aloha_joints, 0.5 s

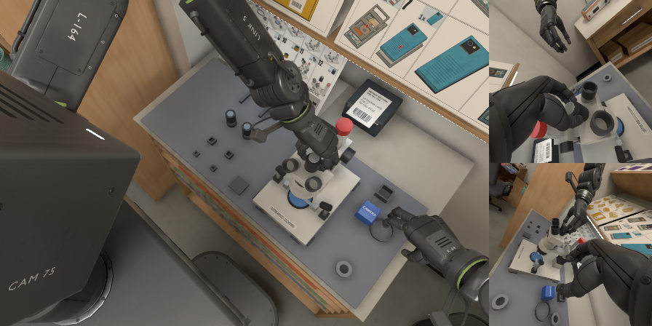R joints 113 83 -133 121 128 -33 -61, 407 -233 269, 9 24 -97, 36 90 26, 45, tips 12 11 104, 20 68 105, 5 68 105, -8 34 55, -18 33 50. L joints 123 10 -146 113 33 2 78, 434 -23 255, 2 -1 -100, -22 97 -1, 25, tips 14 -20 104, 20 -57 105, 5 -58 105, -8 -33 49, -18 -33 44. Torso joints 847. Base. Camera 144 -141 883, 28 32 -91, 68 -73 -5
[2.155, 0.176, -2.541, 1.965, 0.570, 0.031, 1.365, 0.31, 0.014, -0.020, 0.104, 0.020, -0.057, 0.105, 0.005, -0.058, 0.105, -0.008, -0.033, 0.049, -0.018, -0.033, 0.044, 1.973, 1.455, -2.315, 2.114, 2.242, -0.574, -1.071, 0.55, 0.012, 0.011, 0.104, 0.020, 0.068, 0.105, 0.005, 0.068, 0.105, -0.008, 0.034, 0.055, -0.018, 0.033, 0.050, 0.847, 0.000, 0.000, 0.000]

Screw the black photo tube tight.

[1.976, 0.168, -2.381, 1.594, -0.232, 0.775, 1.435, 0.12, 0.013, -0.041, 0.097, 0.019, -0.049, 0.103, 0.004, -0.047, 0.102, -0.008, -0.035, 0.047, -0.018, -0.034, 0.043, 1.974, 1.459, -2.315, 2.114, 2.243, -0.577, -1.072, 0.55, 0.012, 0.010, 0.104, 0.020, 0.068, 0.105, 0.005, 0.068, 0.105, -0.008, 0.034, 0.054, -0.017, 0.033, 0.049, 0.846, 0.000, 0.000, 0.000]
